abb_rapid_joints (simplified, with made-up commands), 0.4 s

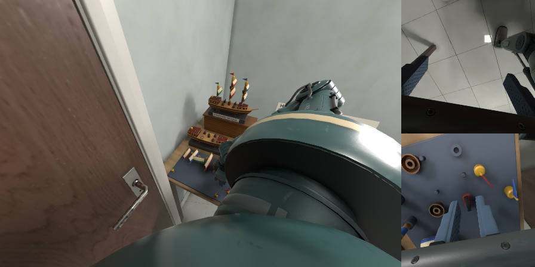R joints 2 90 -54 127 -127 51 37, 219 -375 44, -1 0 -100, -22 98 0, 24. L joints 82 132 -136 136 50 -53 16, 76 426 76, -1 1 -100, -1 -100 -1, 110. Torso joints 490. Base. Head -49 41. Camera 84 -63 626, 49 -57 -66, -75 -66 0
T_ROB_R: MoveAbsJ [2.1,89.9,-53.6,126.7,-126.5,51.3,37.4], v10, fine, tool0;
T_ROB_R: g_MoveTo 23.7;
T_ROB_L: MoveAbsJ [81.8,131.9,-136.0,135.8,50.1,-52.8,15.6], v10, fine, tool0;
T_ROB_L: g_MoveTo 110.0;
Set_torso [490.0];
Set_base [0.0,0.0,0.0];
Set_head [-48.9,41.4];

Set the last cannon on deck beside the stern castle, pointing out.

T_ROB_R: MoveAbsJ [1.7,88.1,-53.9,124.7,-127.5,50.9,36.8], v20, fine, tool0;
Set_base [-0.2,0.0,0.0];
